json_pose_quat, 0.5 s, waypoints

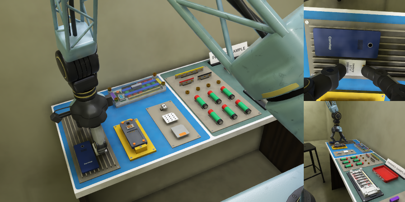R 625 227 36, 0 0 -100, 100 0 0, 26, tips 0 -26 176, 30 105 172, 0 23 178, -30 105 172. Base. Camera -24 287 670, 73 -28 -62, -40 -91 -7
{"arm": {"position": [0.625, 0.227, 0.036], "rotation": [0.000, -0.706, -0.708, -0.002], "gripper": 0.026, "thumb": [0.000, -0.026, 0.176], "index": [0.030, 0.105, 0.172], "middle": [0.000, 0.023, 0.178], "ring": [-0.030, 0.105, 0.172]}, "base": [0.000, 0.000, 0.000]}

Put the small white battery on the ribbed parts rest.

{"arm": {"position": [0.625, 0.227, 0.034], "gripper": 0.011, "thumb": [0.000, -0.022, 0.174], "index": [0.030, 0.111, 0.167], "middle": [0.000, 0.017, 0.176], "ring": [-0.030, 0.111, 0.167]}}
